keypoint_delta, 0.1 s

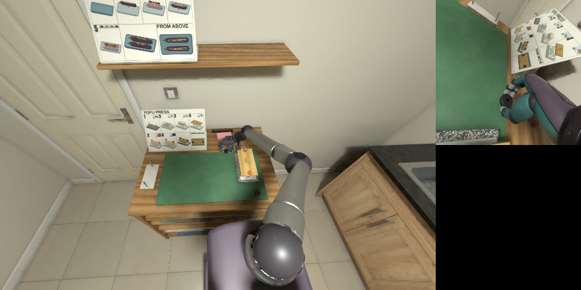R 58 864 658, 1 100 0, -95 0 30, 27, tips 15 26 124, 23 69 125, 6 68 125, -9 40 58, -21 40 53. Base. Camera 934, 0 77 63, 100 0 0

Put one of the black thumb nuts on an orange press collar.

R534449496487499514513499486t501512497i499494499m500494498r500501498l500501498
